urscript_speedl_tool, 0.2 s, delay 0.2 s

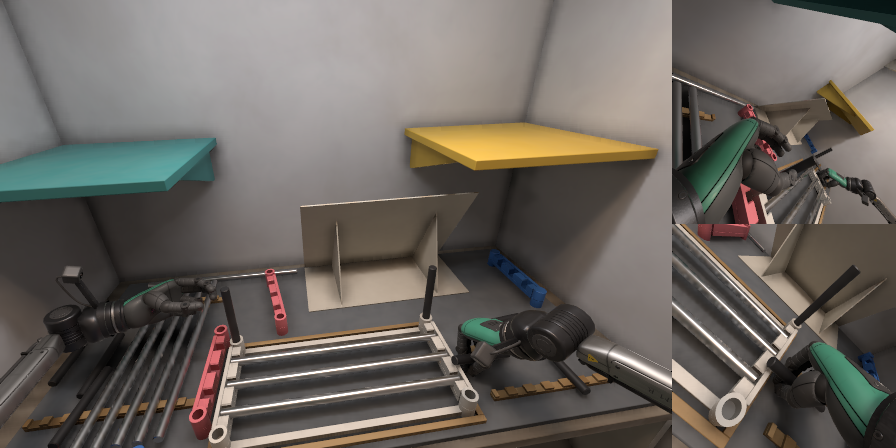R 244 506 397, 0 100 2, -30 -2 95, 0, tips 15 42 124, 24 52 126, 6 51 125, -10 41 63, -21 39 57. L -264 378 456, 98 0 -21, -20 -8 -98, 27, tips 15 -26 125, 24 -68 125, 6 -68 126, -10 -40 66, -21 -39 59. Base. Head 22 23. Camera 533, -1 44 90, 100 2 0

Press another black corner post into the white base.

speedl(in_tool([0.000, 0.000, 0.000, 0.00, 0.00, 0.00]), a=5) # right
rq_move(195) # right
set_thumb([0.000, -0.031, 0.000]) # right
set_index([-0.004, 0.029, -0.001]) # right
set_middle([0.001, 0.029, -0.001]) # right
set_ring([0.000, 0.000, 0.005]) # right
set_little([-0.002, 0.000, 0.010]) # right
speedl(in_tool([0.000, 0.000, 0.000, 0.00, 0.00, 0.00]), a=5) # left
rq_move(183) # left
set_thumb([0.000, 0.000, 0.000]) # left
set_index([0.000, 0.000, 0.000]) # left
set_middle([0.000, 0.000, 0.000]) # left
set_ring([0.000, 0.000, 0.000]) # left
set_little([0.000, 0.000, 0.000]) # left
set_base([0.000, 0.000, 0.00])
set_head([0.00, 0.00])
